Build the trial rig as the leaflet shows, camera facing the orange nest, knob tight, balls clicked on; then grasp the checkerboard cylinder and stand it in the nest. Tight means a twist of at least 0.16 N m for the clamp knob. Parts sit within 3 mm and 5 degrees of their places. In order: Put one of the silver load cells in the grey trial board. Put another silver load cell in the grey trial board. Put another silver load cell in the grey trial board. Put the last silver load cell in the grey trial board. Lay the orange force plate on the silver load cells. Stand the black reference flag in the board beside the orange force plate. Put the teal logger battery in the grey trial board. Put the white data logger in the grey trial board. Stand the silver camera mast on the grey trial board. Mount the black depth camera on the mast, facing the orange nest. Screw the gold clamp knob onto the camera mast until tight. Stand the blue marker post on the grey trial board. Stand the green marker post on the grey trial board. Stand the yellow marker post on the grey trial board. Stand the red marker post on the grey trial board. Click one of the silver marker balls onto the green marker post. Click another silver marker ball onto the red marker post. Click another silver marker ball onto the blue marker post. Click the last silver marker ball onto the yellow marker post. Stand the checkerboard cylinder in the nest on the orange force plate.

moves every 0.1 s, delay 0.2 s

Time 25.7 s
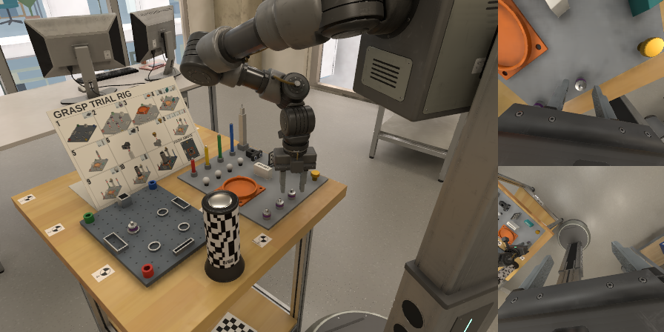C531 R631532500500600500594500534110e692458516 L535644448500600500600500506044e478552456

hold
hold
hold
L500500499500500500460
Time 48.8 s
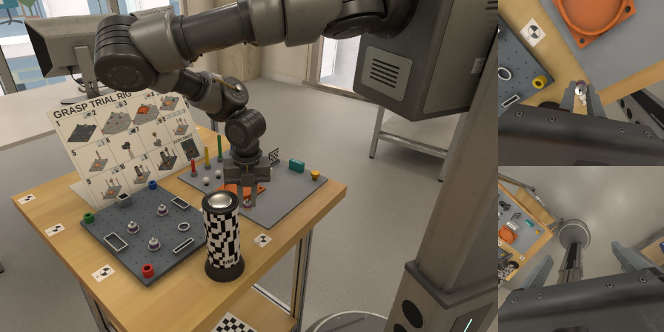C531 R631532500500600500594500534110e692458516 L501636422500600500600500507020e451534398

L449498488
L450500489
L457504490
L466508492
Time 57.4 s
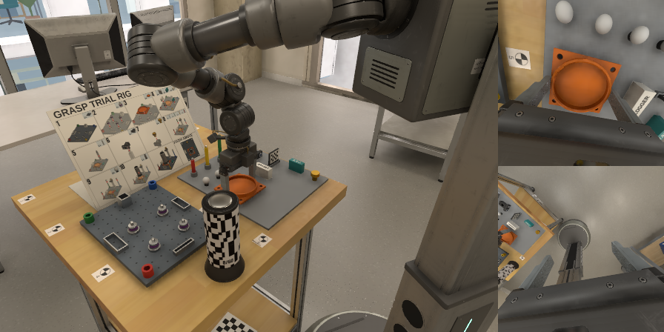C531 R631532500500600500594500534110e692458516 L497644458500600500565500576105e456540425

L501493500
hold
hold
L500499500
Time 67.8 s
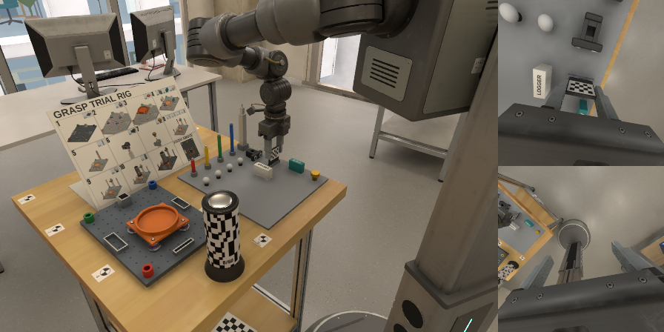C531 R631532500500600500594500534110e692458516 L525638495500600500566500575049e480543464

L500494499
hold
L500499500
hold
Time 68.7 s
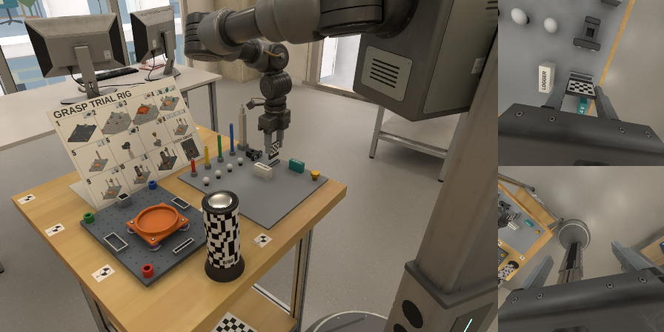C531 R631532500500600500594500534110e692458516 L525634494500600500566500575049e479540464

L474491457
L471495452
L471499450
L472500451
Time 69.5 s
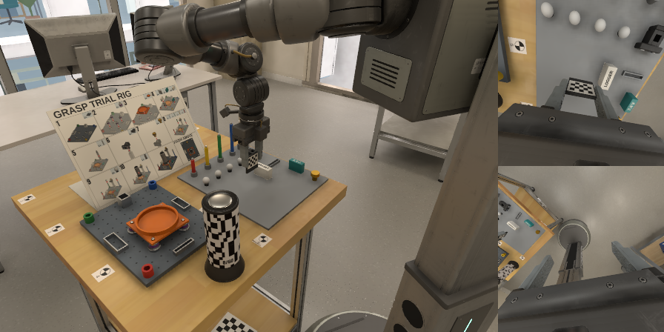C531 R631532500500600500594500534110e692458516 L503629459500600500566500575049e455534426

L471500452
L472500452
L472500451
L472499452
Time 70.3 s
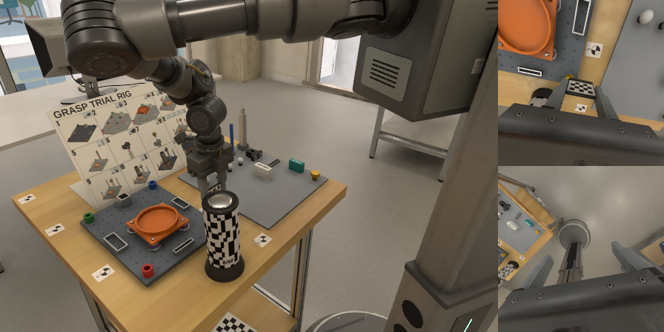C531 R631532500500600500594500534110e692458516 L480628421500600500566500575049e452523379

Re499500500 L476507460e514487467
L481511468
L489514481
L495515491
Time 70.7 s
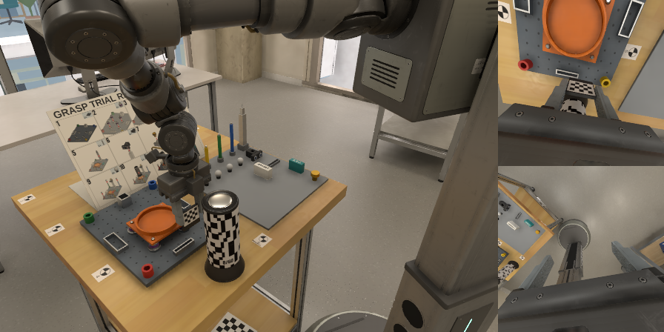C531 R631532500500600500594500534110e692458516 L469630401500600500566500575049e458514361

L498512498
L500506500
hold
L501500500
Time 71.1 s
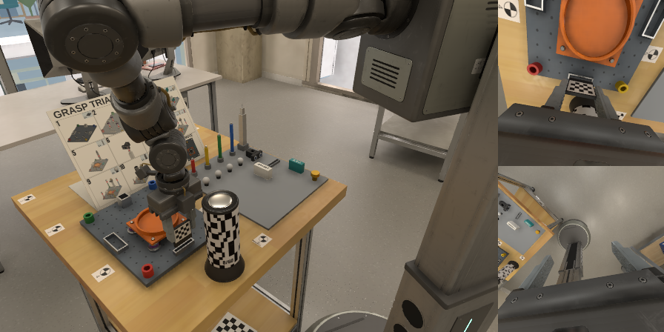C531 R631532500500600500594500534110e692458516 L465636396500600500566500575049e458515361

hold
hold
L500504500
L499508500
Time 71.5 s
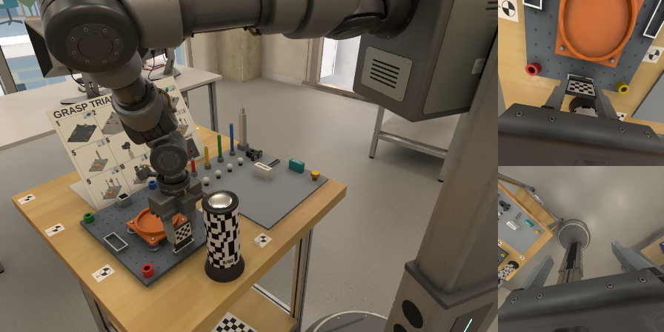C531 R631532500500600500594500534110e692458516 L466636396500600500566500575049e458515361

L500510500
L500509499
L500507500
L500505500
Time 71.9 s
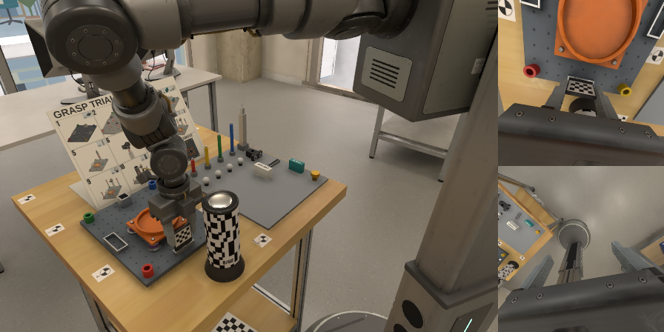C531 R631532500500600500594500534110e692458516 L465639396500600500566500575049e457517363

hold
hold
L500502500500499500500
hold
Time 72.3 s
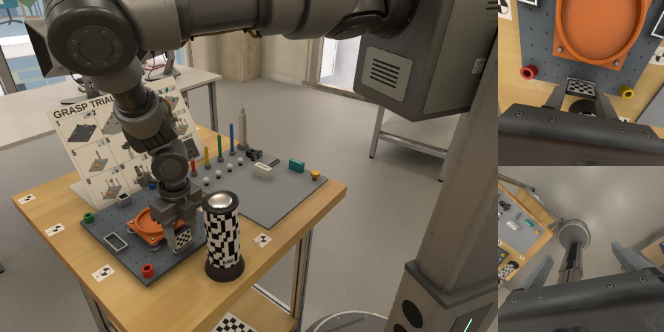C531 R631532500500600500594500534110e692458516 L465641396500600500566500575049e456517365

hold
L500502500500500500514
L500502500500500500513
hold
hold
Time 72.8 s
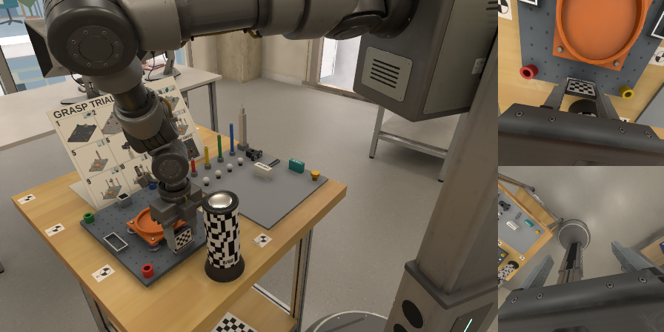C531 R631532500500600500594500534110e692458516 L465641396500600500566500575059e456517364

hold
hold
L501491500
L501482500
L501475501
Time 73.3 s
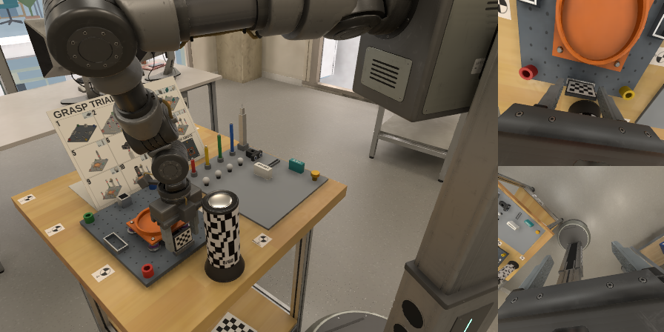C531 R631532500500600500594500534110e692458516 L465641396500600500566500576062e456517364

L504473504
L513477514
L522483526
L530491536
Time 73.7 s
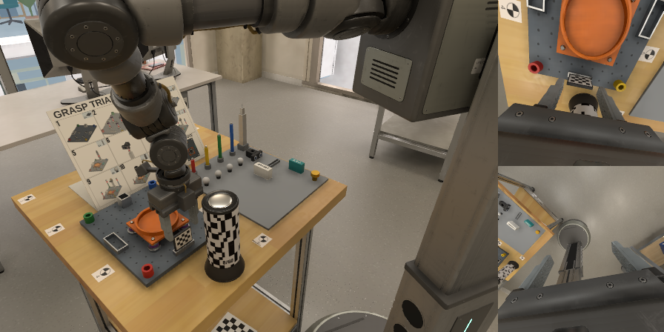C531 R631532500500600500594500534110e692458516 L466632397500600500565500576062e459513359

L535498542499500500478
L537502544
L537503544500501500500
L537504543e489525567
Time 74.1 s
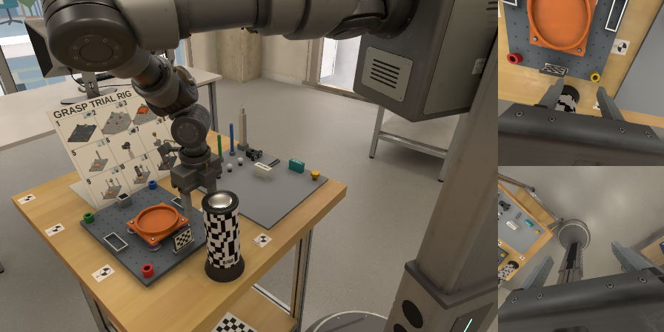C531 R631532500500600500594500534110e692458516 L480627413500600500565500576062e453521374

L538504543
L537503544
L538504544
L538504544
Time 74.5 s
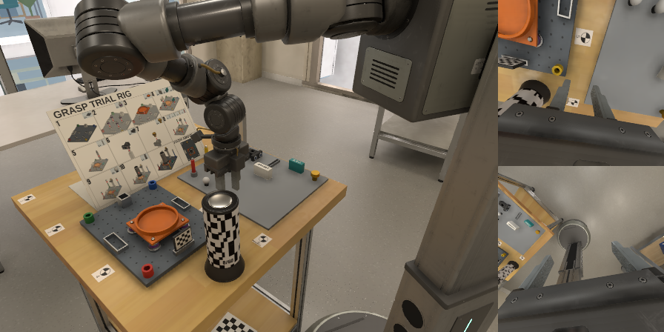C531 R631532500500600500594500534110e692458516 L493629428500600500566500575040e450529396

L537503543
L537503542
L538503543
L538503543e533501563
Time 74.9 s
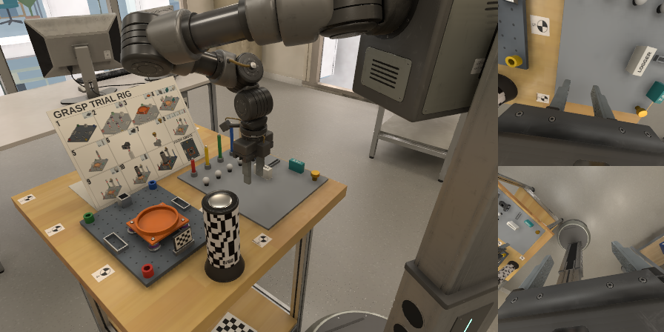C531 R631532500500600500594500534110e692458516 L509630447500600500566500575040e457538428

L538503543e536494561
L537504544500501500500e538497553
L537505543e537503543
L533506539e534504534
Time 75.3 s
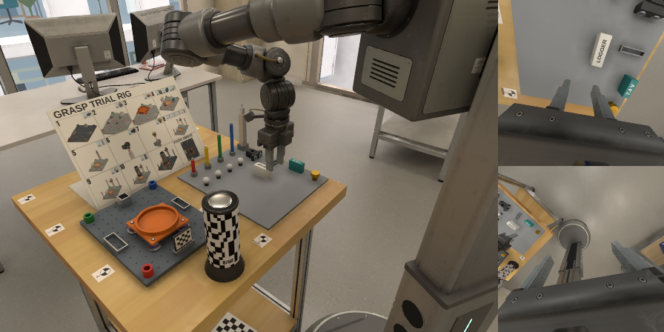C531 R631532500500600500594500534110e692458516 L525632465500600500566500575040e471539455

L529508533e531505527
L521510524
L513511515
L507509508
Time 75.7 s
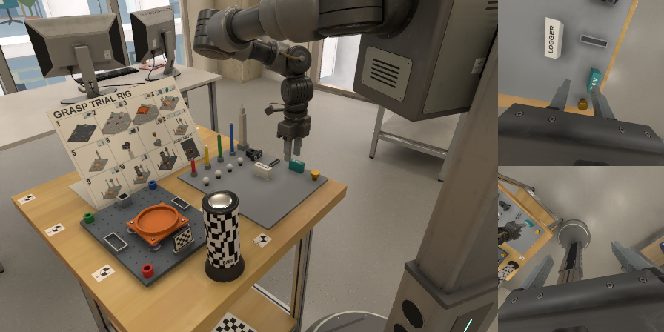C531 R631532500500600500594500534110e692458516 L541635483500600500567501575040e488541472

L502506502
hold
hold
L500500500
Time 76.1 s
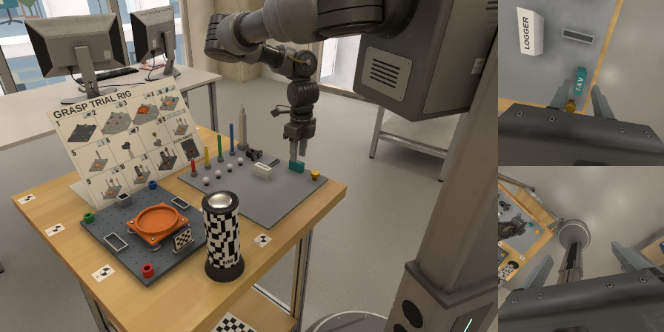C531 R631532500500600500594500534110e692458516 L544639486500600500567500575040e491543473

hold
L500501500
L499506499500499500500
L498511498
L498514498500499500500
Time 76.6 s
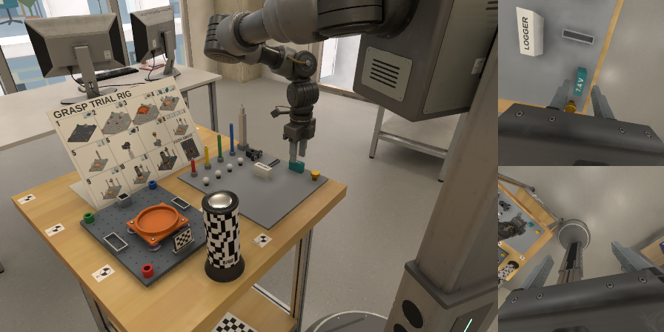C531 R631532500500600500594500534110e692458516 L544639486500600500567500575040e491544472

L499514499
L500510500
L500505500
hold
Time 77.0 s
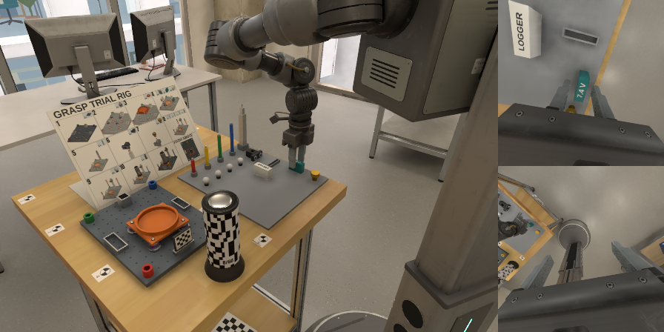C531 R631532500500600500594500534110e692458516 L543645485500600500566500575040e491548471

L500500500
L500500500500500500460
hold
hold
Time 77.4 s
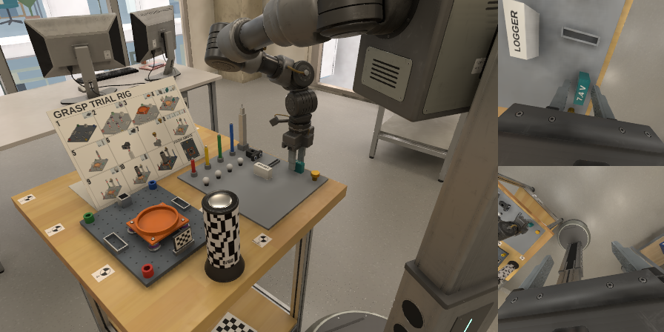C531 R631532500500600500594500534110e692458516 L543646485500600500566500575040e491548471

hold
hold
hold
hold
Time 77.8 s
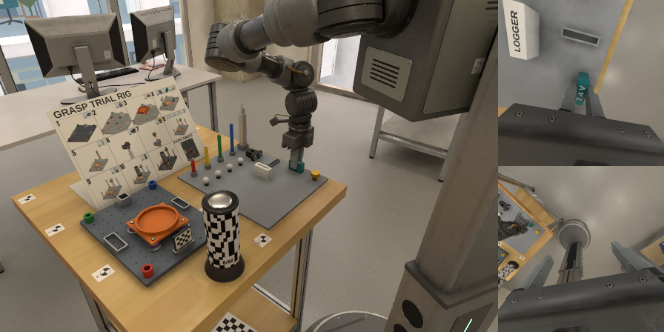C531 R631532500500600500594500534110e692458516 L543646485500600500566500575017e491548471

hold
L501494500
L500489500
L500486500
L500487499
L500490500
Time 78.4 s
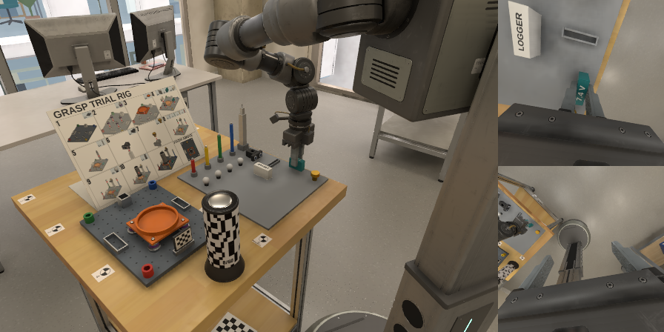C531 R631532500500600500594500534110e692458516 L543643485500600500566500575017e491547471

L500495500
hold
hold
hold
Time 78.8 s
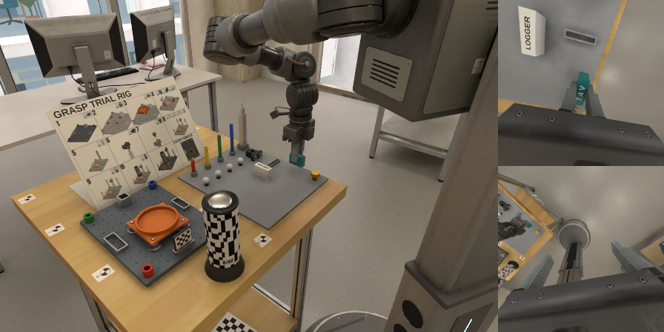C531 R631532500500600500594500534110e692458516 L543639485500600500566500575017e490544472

hold
hold
L500500499
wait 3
L497493499
L493486496
L482483490
L471485483
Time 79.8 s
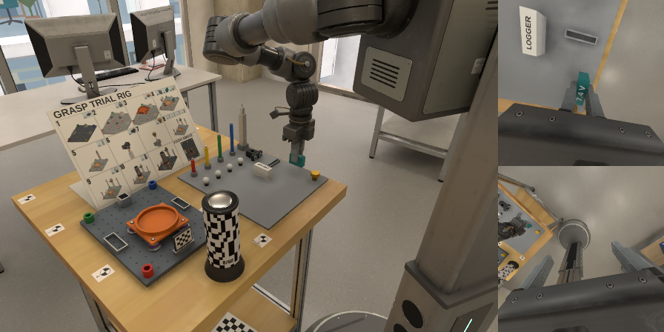C531 R631532500500600500594500534110e692458516 L543639485500600500566500575017e490544472

L460490477e463486470
L454494474e460487462
L452498473e460490455
L451500473e462492450
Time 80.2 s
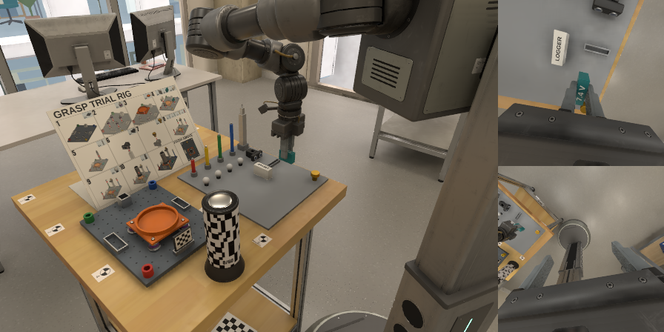C531 R631532500499600500594500534110e692458516 L531632479500600500566500575017e478538464

L453500474e467492449
L452500473e470491446
L452500472e474489445
L452500472e478489444
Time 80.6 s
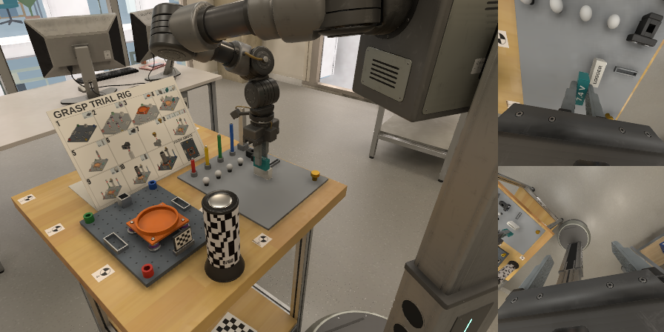C531 R631532500500600500594500534110e692458516 L511632468500600500566500575017e463534444

L452499473e482488445
L451500473e487489447
L452500473e490488448
L453500474e494489453
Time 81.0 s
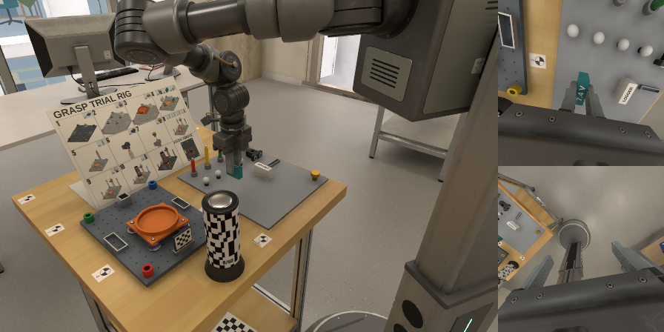C531 R631532500500600500594500534110e692458516 L491632456500600500566500575017e453530421

L453501473e497491457
L454502474e499492463
L460506478
L468509483
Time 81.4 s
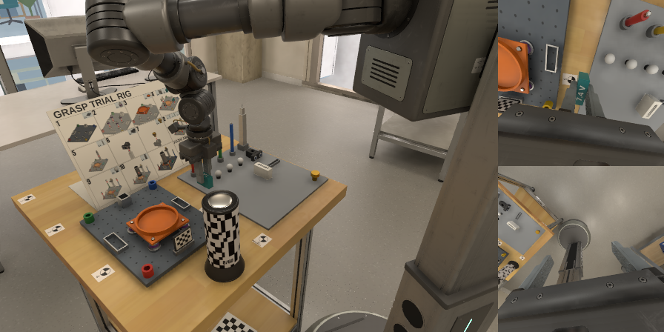C531 R631532500500600500594500534110e692458516 L470632445500600500566500575017e450526401

L481512490
L492513495
L498510499
L500505500
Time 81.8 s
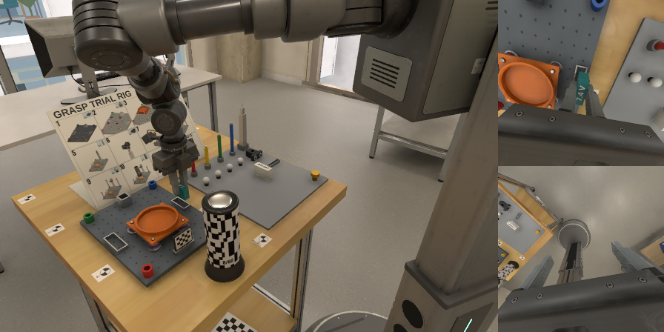C531 R631532500500600500594500534110e692458516 L457636438500600500566500575017e450525393

hold
hold
hold
L500504500
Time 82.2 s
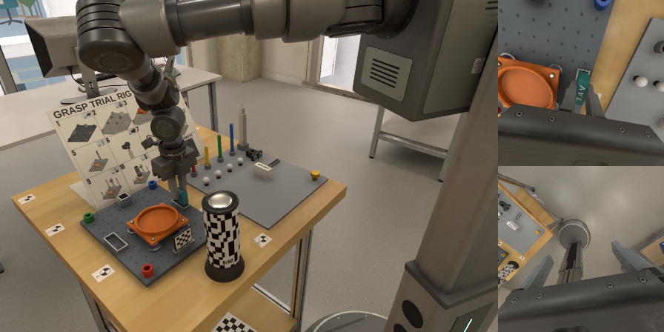C531 R631532500500600500594500534110e692458516 L456639437500600500566500575017e450526394

L501508501
L501510501
L501509500
L500507500
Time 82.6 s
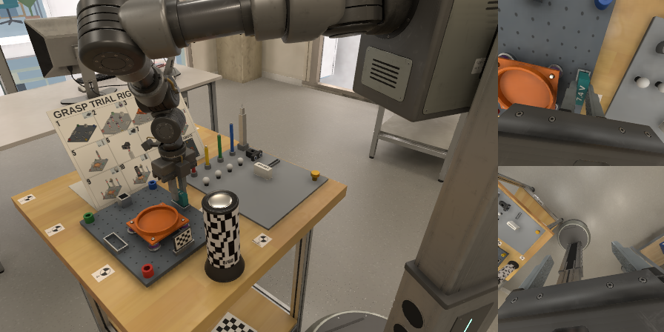C531 R631532500500600500594500534110e692458516 L456641437500600500566500575017e450527395

L500504500
hold
hold
hold
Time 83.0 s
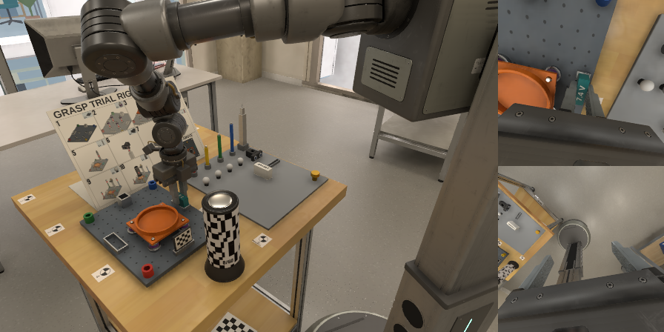C531 R631532500500600500594500534110e692458516 L456644438500600500566500575017e450528396

L500502500500500499514
L500502500500500499513
hold
L500502500500500500500
L500500500
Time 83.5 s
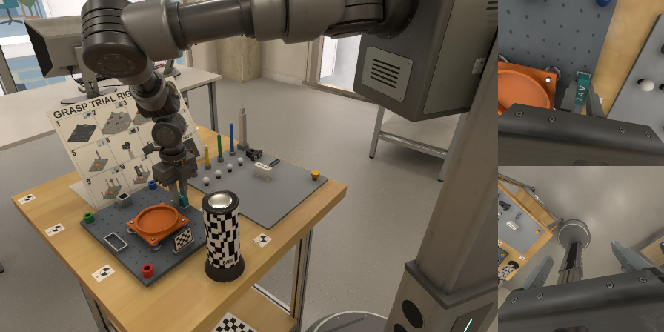C531 R631532500500600500594500534110e692458516 L456644438500600500566500575025e450528397

hold
hold
hold
L500492500
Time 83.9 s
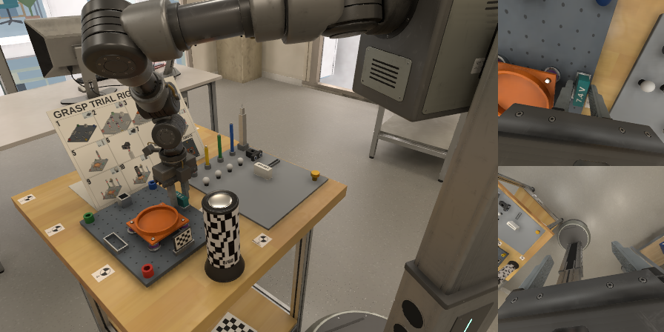C531 R631532500500600500594500534110e692458516 L456644438500600500566500575030e450529397

L501484500
L503480502
L508481505
L520485513
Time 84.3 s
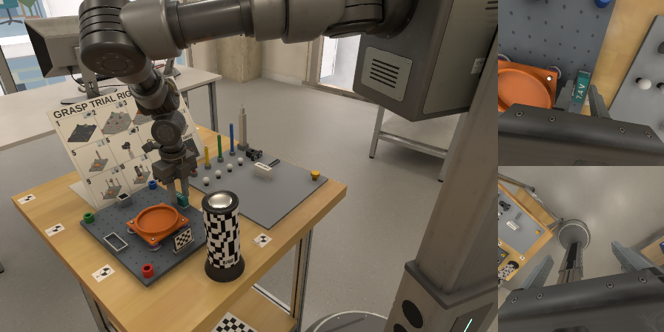C531 R631532500500600500594500534110e692458516 L456641438500600500566500575030e450527395

L532488523500500500514
L541493530e500503536
L546498533
L547500533
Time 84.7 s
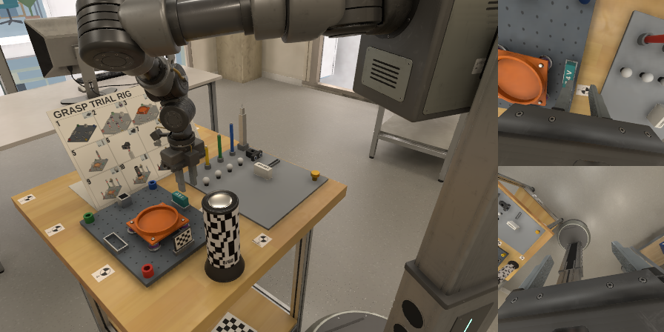C531 R631532500500600500594500534110e692458516 L464634443500600500566500575034e450526397

L547500532
L546500532
L547500532
L546501532e519508555
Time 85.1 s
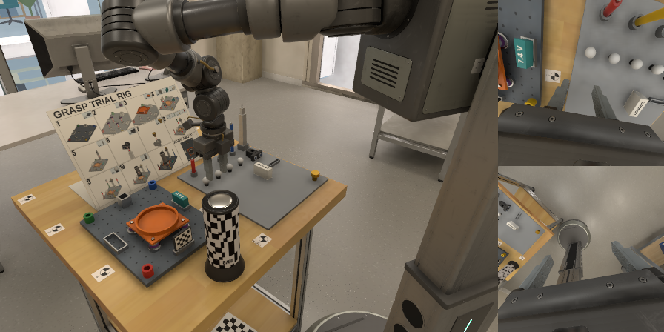C531 R631532500500600500594500534110e692458516 L483634456500600500566500575044e452529417

L546501532
L543503530
L536506525
L526509518
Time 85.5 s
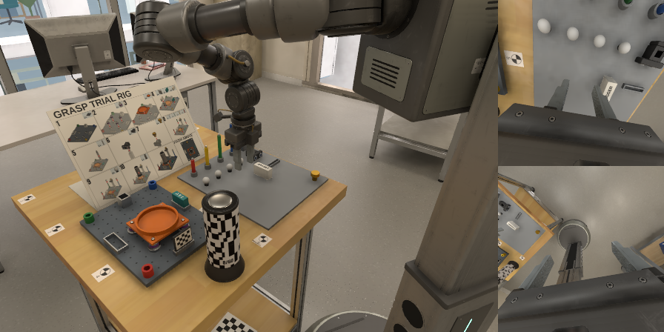C531 R631532500500600500594500534110e692458516 L503634470500600500566500575044e460533440

L516510510
L507508505
L502505502
L500503500
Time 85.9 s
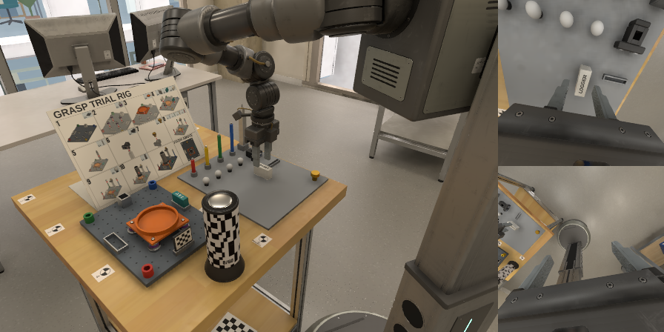C531 R631532500500600500594500534110e692458516 L515637478500600500566500575044e469538452

hold
hold
hold
L500505499
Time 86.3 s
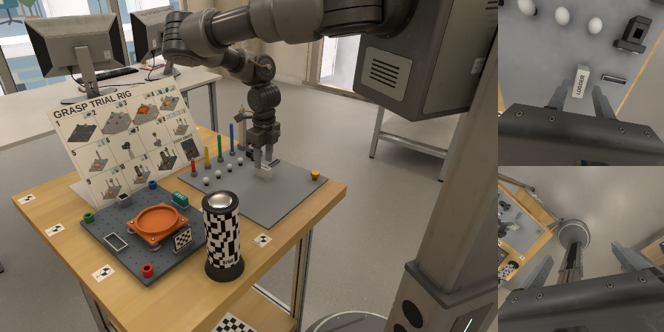C531 R631532500500600500594500534110e692458516 L516639478500600500566500575044e469539452

L499511499
L499515499
L499514499
L500509499
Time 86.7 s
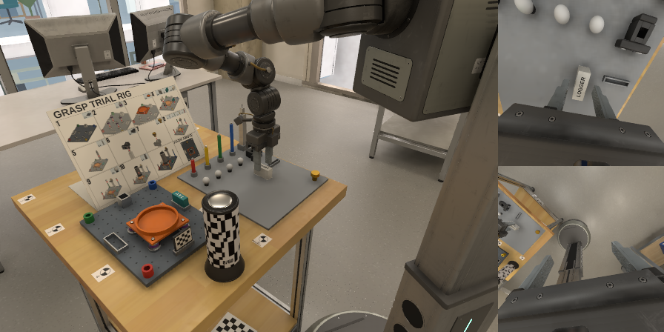C531 R631532500500600500594500534110e692458516 L515642478500600500566500575044e470541452

L500505500
hold
hold
hold
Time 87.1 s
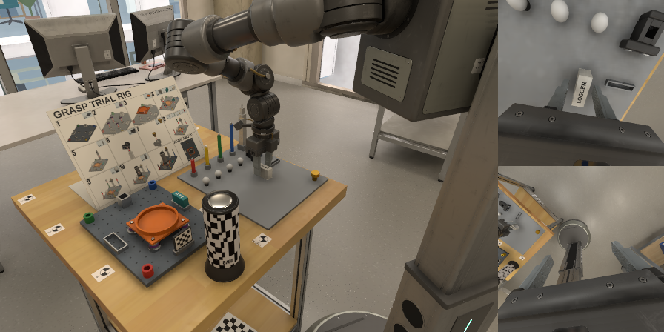C531 R631532500500600500594500534110e692458516 L515646478500600500566500575044e470544452

L500500500500500500460
L500500500500500500460
L500500500500500500460
L500499500500500500472
hold
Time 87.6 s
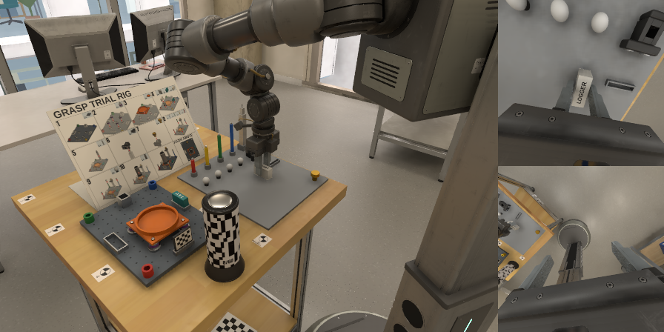C531 R631532500500600500594500534110e692458516 L515646478500600500566500575021e470544452

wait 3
L500495500
L500489500
L500486500
L500487500
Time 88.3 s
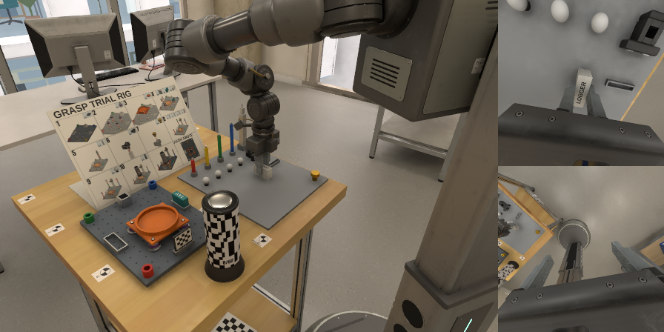C531 R631532500500600500594500534110e692458516 L515645478500600500566500575021e470543452

L500491500
L500495500
hold
hold
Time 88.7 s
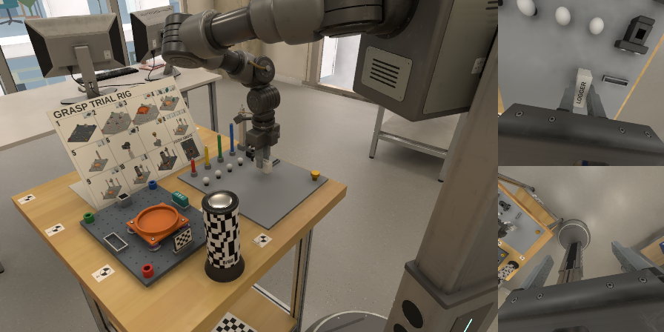C531 R631532500500600500594500534110e692458516 L515640478500600500566500575021e469540452

hold
L498493498
L494487494
L483485485e485485483
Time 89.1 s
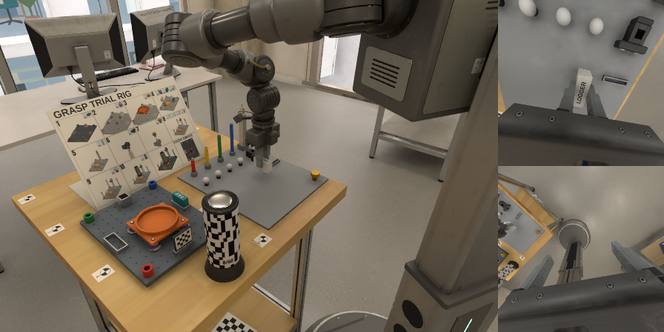C531 R631532500500600500594500534110e692458516 L515639478500600500566500575021e469540452

L472486475
L463489468
L460493464
L458496463
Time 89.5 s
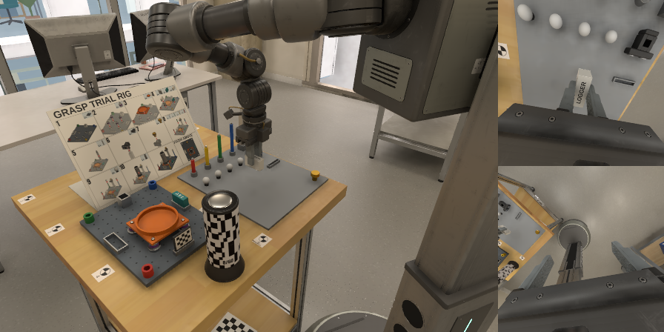C531 R631532501500600500594500534110e692458516 L507633471500600500566500575021e463535444

L459497463
L460497464
L459497464e490487445
L459497464e494486447
